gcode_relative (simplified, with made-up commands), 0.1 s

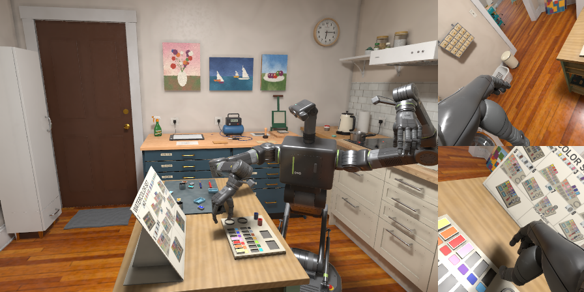R 627 -282 76, 4 4 -100, 75 -66 0, 28, tips 15 17 124, 15 76 125, 6 43 74, -10 41 65, -21 39 58. L 413 342 398, 0 0 -100, -100 0 0, 96, tips 15 12 123, 21 -106 124, 4 -106 125, -13 -107 122, -28 -104 102. Base. Camera 1556 90 632, -90 -38 -23, -39 92 0

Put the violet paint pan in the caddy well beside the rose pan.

T1 G91 G1 X-10.4 Y-17.3 Z0.0 A0.1 B0.2 C4.0 S28.0
T1 M100 (ring) 0.1 -0.7 1.0
